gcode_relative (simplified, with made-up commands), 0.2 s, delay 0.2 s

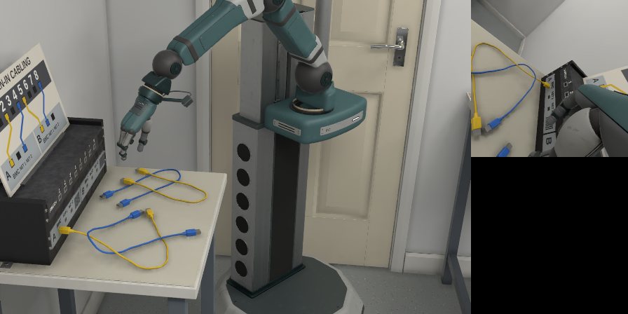R 23 -654 165, -20 -5 -98, 21 -98 0, 29, tips 15 17 124, 15 77 125, 6 44 74. Base. Camera 1374 -1591 949, -65 62 -44, 69 72 1

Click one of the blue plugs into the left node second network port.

G91 G1 X0.0 Y0.0 Z0.0 A0.0 B0.0 C0.0 S29.1
M100 (base) 60.6 -2.3 -4.8
